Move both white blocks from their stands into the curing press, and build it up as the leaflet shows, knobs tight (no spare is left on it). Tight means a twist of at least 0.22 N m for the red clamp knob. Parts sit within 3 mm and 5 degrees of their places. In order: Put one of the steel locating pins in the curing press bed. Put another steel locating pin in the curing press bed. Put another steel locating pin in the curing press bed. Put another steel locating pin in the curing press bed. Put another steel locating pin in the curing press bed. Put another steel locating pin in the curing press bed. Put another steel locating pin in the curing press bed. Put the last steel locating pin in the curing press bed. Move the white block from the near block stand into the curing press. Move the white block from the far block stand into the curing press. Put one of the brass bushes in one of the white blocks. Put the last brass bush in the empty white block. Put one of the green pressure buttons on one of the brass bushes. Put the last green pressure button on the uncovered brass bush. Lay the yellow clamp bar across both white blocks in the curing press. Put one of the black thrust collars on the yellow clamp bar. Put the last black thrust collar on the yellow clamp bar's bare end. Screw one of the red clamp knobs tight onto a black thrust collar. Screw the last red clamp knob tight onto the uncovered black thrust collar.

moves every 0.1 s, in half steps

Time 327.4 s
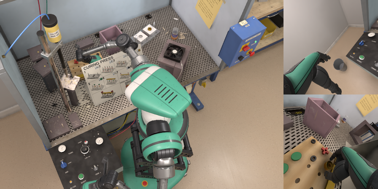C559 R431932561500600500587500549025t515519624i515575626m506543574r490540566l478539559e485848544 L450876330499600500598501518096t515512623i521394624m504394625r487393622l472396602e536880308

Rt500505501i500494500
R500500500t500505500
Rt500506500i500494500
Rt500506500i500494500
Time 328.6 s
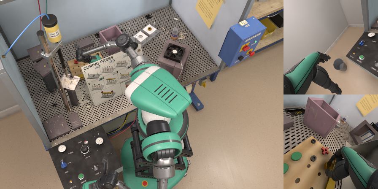C559 R431932561500600500587500549013t515527624i515566625m506544569r490540561l479539556e485848544 L450876330499600500598501518096t515512623i521394624m504394625r487393622l472396602e536880308

R500490500m500500497r500500497l500500498
R501484501
R510472504500498500500m500500497r500501497l500501498
R522460512500494500500
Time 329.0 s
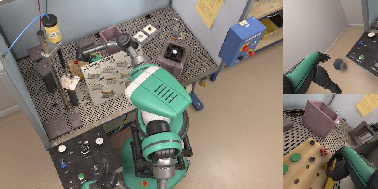C559 R432929562500600500587500549013t515527624i515566625m506544566r491540558l479540553e486847545 L450876330499600500598501518096t515512623i521394624m504394625r487393622l472396602e536880308

R546450525500486500500
R567448535500478500500m500501498r499501499l500501498
R583450542500474500500
R588454548500472500500e610474521
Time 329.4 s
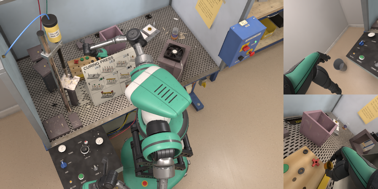C559 R441920567500600500581500558014t515527624i515566625m506544564r490541557l478541552e503841550 L450876330499600500598501518096t515512623i521394624m504394625r487393622l472396602e536880308

R593462552499472499500r500501499e614480511
R593466552499470499500
R594470554500470500500
R594472556500470500500
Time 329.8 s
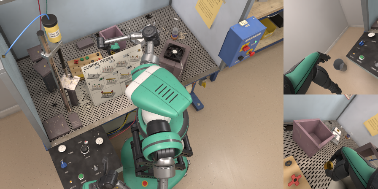C559 R462912579500600499566501575014t515527624i515566625m506545563r490542556l478541551e526837551 L450876330499600500598501518096t515512623i521394624m504394625r487393622l472396602e537880308

R594474556500470500500
R594476559501470499500
R593480561501470499500
R591486565500470500500e584480457
